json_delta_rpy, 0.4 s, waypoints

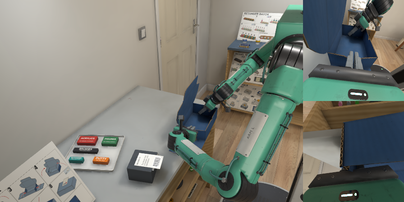R 484 -105 846, 62 1 -79, -7 100 -5, 15. L 447 116 880, 3 -94 -33, -100 -2 -3, 5. Base. Camera 63 1026 1649, 49 -71 -52, -85 -53 -7

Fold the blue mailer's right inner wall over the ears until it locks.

{"right": {"position": {"x": 3.3, "y": 1.1, "z": -2.4}, "rotation": {"roll": 2.2, "pitch": -2.3, "yaw": -1.6}, "grip": 0.13}, "left": {"position": {"x": -1.7, "y": 0.5, "z": -9.3}, "rotation": {"roll": 1.2, "pitch": 0.6, "yaw": -1.0}, "grip": 0.07}, "base": {"forward": 0.0, "left": 0.1, "turn_left": 0.0}}
